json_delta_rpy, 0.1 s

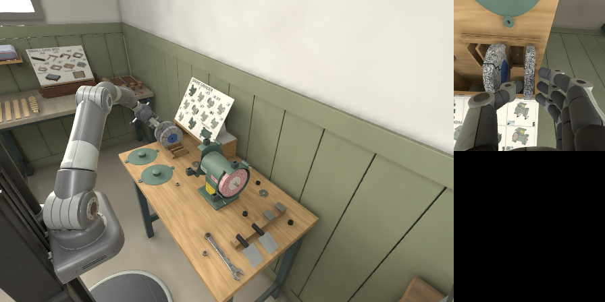R 586 594 149, 58 1 -82, -2 100 0, 28, tips 0 -26 175, 30 25 178, 0 25 177, -30 25 178. Base. Camera 125 -645 882, 52 62 -58, 79 -61 5

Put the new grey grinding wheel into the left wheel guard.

{"arm": {"position": {"x": 3.2, "y": 0.0, "z": -4.4}, "rotation": {"roll": 0.0, "pitch": 0.2, "yaw": -0.2}, "grip": 0.16, "thumb": {"thumb_x": 0.0, "thumb_y": -7.9, "thumb_z": 3.0}, "index": {"index_x": 0.0, "index_y": 4.0, "index_z": 1.6}, "middle": {"middle_x": 0.0, "middle_y": 4.1, "middle_z": 1.4}, "ring": {"ring_x": 0.0, "ring_y": 4.7, "ring_z": 1.6}}}
